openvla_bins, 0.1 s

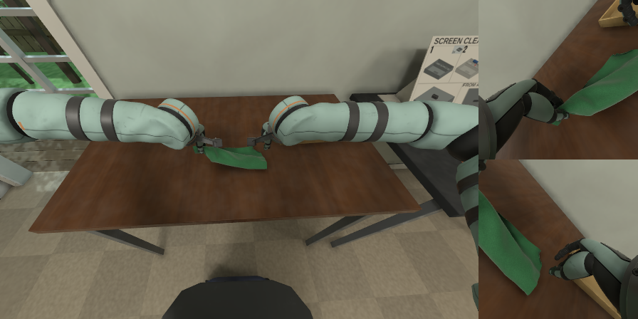R 84 -41 500, -1 61 79, -4 -79 61, 5, tips 13 37 104, 17 68 105, 3 42 106. L -115 -35 494, -1 60 80, 5 80 -60, 0, tips 13 -31 105, 18 -44 106, 3 -43 106. Base. Head -2 38. Camera 454, 1 -61 -79

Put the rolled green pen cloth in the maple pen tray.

128 128 128 128 128 128 9 128 128 128 128 127 128 128 128 128 128 128 128 128 128 128 0 128 128 128 128 128 128 128 128 128 128 128 128 128 128
